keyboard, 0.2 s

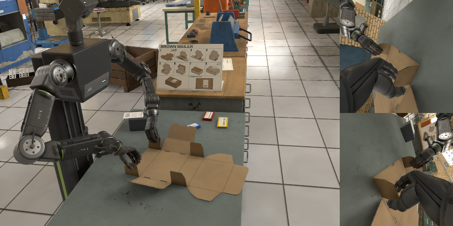R -217 839 1245, 42 89 -18, 27 6 96, 29, tips 13 19 104, 18 60 105, 4 60 105, -10 61 102, -23 62 92. L -122 839 1469, 42 89 -18, 50 -6 86, 29, tips 13 -19 105, 17 -60 106, 3 -60 105, -11 -61 102, -23 -62 92. Base. Camera 900, -3 43 90, 100 6 0

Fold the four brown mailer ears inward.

R> x8 thumb 0 2 0 index 0 -2 0 middle 0 -3 0 ring 0 -2 0 little 0 -2 0 L> x10 thumb 0 -2 0 index 0 2 0 middle 0 3 0 ring 0 2 0 little 0 2 0
